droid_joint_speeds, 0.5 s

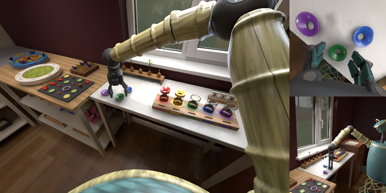R joints 125 -8 62 89 -50 -63 57, 618 302 844, 0 0 -100, 35 -94 0, 78. Torso joints 442. Base. Camera 132 19 1297, 73 17 -67, 23 -97 0

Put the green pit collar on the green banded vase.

[-0.02, -0.02, -0.05, 0.02, -0.01, 0.06, 0.03, 0.31, 0.000, 0.000, 0.000, 0.000]
